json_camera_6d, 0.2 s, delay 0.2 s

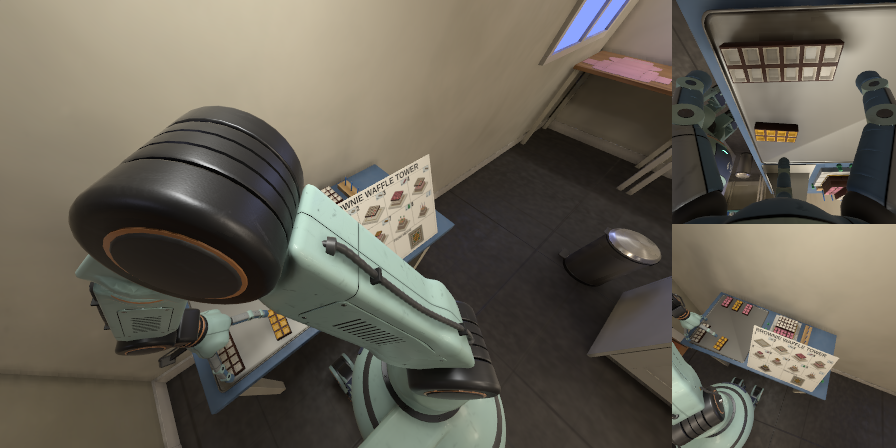R -258 287 574, 15 50 85, -10 -85 51, 142, tips 0 -89 143, 77 45 143, -76 44 143. Base. Camera 700, 0 -60 -80
{"arm": {"position": [-0.258, 0.287, 0.574], "rotation": [-0.983, 0.165, 0.079, -0.102, -0.852, 0.514], "gripper": 0.142, "thumb": [0.000, -0.089, 0.143], "index": [0.077, 0.045, 0.143], "middle": [-0.076, 0.044, 0.143]}, "base": [0.000, 0.000, 0.000]}

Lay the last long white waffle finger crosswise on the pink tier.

{"arm": {"position": [-0.259, 0.294, 0.582], "rotation": [-0.982, 0.179, 0.061, -0.123, -0.847, 0.517], "gripper": 0.142, "thumb": [0.000, -0.089, 0.143], "index": [0.076, 0.044, 0.143], "middle": [-0.076, 0.044, 0.143]}, "base": [0.000, 0.000, 0.000]}
